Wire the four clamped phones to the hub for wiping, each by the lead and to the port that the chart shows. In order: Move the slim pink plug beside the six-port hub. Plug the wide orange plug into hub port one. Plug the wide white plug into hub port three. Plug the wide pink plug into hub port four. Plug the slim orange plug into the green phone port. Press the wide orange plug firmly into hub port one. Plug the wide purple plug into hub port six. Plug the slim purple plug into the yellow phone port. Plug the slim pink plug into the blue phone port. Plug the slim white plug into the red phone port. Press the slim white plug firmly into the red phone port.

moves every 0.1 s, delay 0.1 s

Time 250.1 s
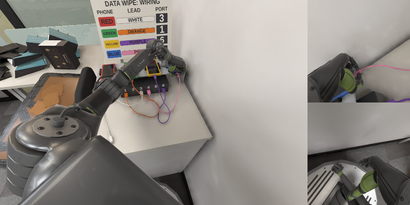C550 R550753200462581544571556457096t515488623i521606624m504606625r487607622l472604602e542626185 L538610394515599506403516483001t518464606i518443608m506455563r490457556l478458551e456585337 E537550

L497500506
L497500507
hold
L497500508
L496500508
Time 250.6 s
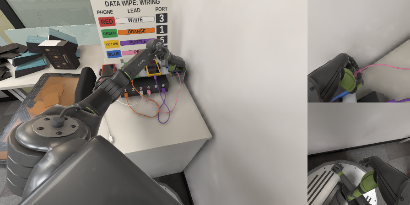C550 R550753201462581544571556457096t515488623i521606624m504606625r487607622l472604602e542626185 L538610394515599507403516483001t519465606i519443607m506455563r490457556l478458551e456585338 E537550

L497500507
L497500507
hold
L496500508
L496500509
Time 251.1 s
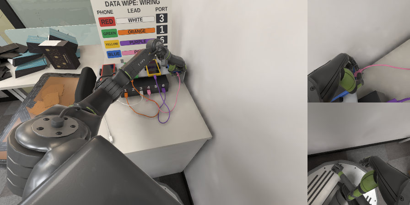C550 R550753201462581544571556457096t515488623i521606624m504606625r487607622l472604602e542626186 L538610395515599506403516483001t519465606i519443607m506455563r490457556l478458551e457584338 E537550

L496500510
hold
L499501502t501481488i504518488
hold
hold
